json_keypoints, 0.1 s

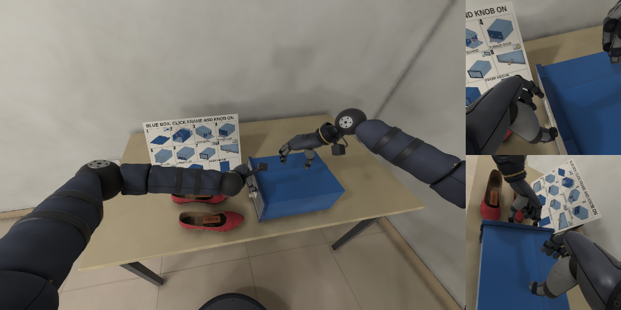R 556 -227 225, -2 -3 -100, 41 91 -3, 60, tips 15 10 124, 21 84 125, 4 84 126, -13 85 122, -27 87 109. L 545 -79 129, 10 -49 -87, -98 -20 0, 41, tips 14 -8 124, 15 -86 125, 6 -43 74, -10 -41 66, -21 -39 60. Base. Head 0 45. Camera 132 0 695, 71 0 -71, 0 -100 0
{"right": {"points": [558.1, -223.0, 345.3, 539.9, -263.0, 226.8, 572.2, -190.3, 224.0], "thumb": [15.1, 9.8, 124.4], "index": [20.8, 84.2, 125.4], "middle": [4.3, 84.5, 125.6], "ring": [-12.6, 85.4, 121.9], "little": [-27.3, 87.3, 108.8]}, "left": {"points": [533.2, -20.5, 233.0, 515.4, -85.5, 129.1, 575.5, -73.1, 129.1], "thumb": [14.2, -8.2, 124.2], "index": [15.0, -85.5, 125.5], "middle": [5.9, -43.5, 73.9], "ring": [-9.7, -40.5, 65.8], "little": [-21.3, -38.9, 59.8]}, "base": [0.0, 0.0, 0.000], "head": [-0.001, 0.786]}

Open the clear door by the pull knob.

{"right": {"points": [558.0, -223.0, 345.6, 539.8, -263.1, 227.1, 572.2, -190.2, 224.3], "thumb": [15.2, 9.5, 124.4], "index": [20.8, 84.6, 125.5], "middle": [4.4, 84.0, 125.0], "ring": [-12.6, 85.7, 121.9]}, "left": {"points": [534.3, -40.6, 231.8, 516.7, -105.6, 127.9, 576.5, -93.2, 128.0], "thumb": [15.4, -7.7, 124.3], "index": [15.1, -85.3, 125.5], "middle": [5.9, -43.5, 74.1], "ring": [-9.7, -40.5, 65.9], "little": [-21.0, -38.9, 59.9]}}
